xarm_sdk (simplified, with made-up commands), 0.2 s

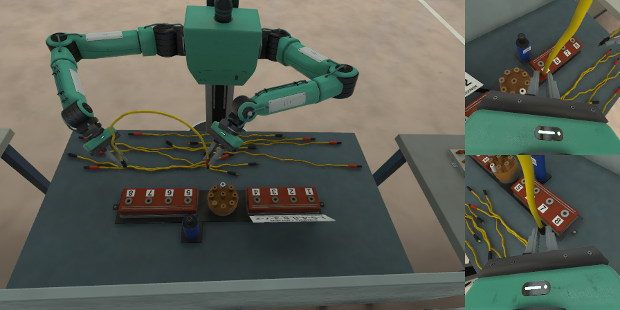R 618 -370 166, 42 57 -71, 80 -60 0, 14. L 654 -50 236, 48 -53 -70, -74 -68 1, 14. Base. Camera 1135 -39 945, -58 8 -81, 4 100 7
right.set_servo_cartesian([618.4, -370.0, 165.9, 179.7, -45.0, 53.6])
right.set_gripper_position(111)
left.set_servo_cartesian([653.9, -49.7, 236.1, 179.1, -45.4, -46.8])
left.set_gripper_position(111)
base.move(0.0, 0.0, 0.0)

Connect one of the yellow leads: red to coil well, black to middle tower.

right.set_servo_cartesian([626.7, -340.3, 165.4, 179.8, -45.0, 46.0])
right.set_gripper_position(0)
left.set_servo_cartesian([707.7, -70.4, 233.8, 179.1, -45.3, -42.3])
left.set_gripper_position(0)
base.move(-0.1, 0.2, 0.0)
